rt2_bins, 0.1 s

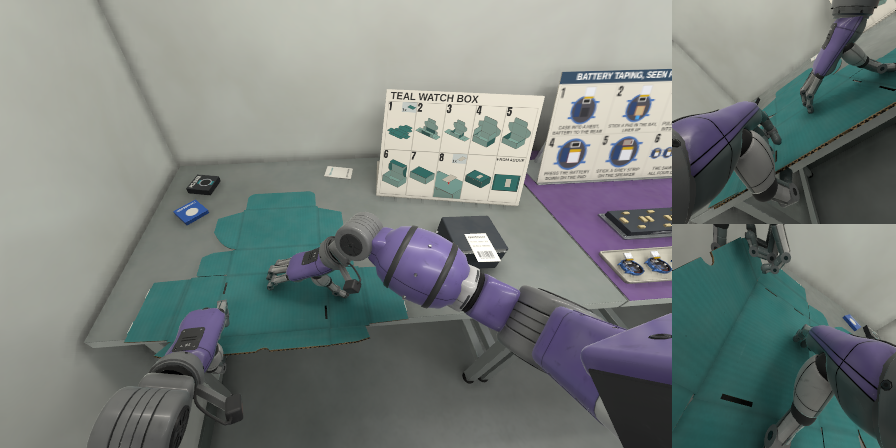R 440 -58 853, 0 0 -100, 44 90 0, 96, tips 14 -37 106, 21 130 107, 3 130 108, -13 131 104. L 365 110 898, 26 -4 -96, -95 17 -26, 23, tips 16 -21 106, 17 -73 107, 6 -44 74, -10 -40 66. Base. Head -17 46. Camera 112 -23 1407, 67 -21 -72, -29 -96 0

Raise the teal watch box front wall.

0 128 128 128 128 128 128 0 128 128 128 128 128 128 128 128 128 128 128 128 129 128 128 128 129 128 202 128 128 128 128 128 128 128 128 128 128 128 128 128 128 128 128 128
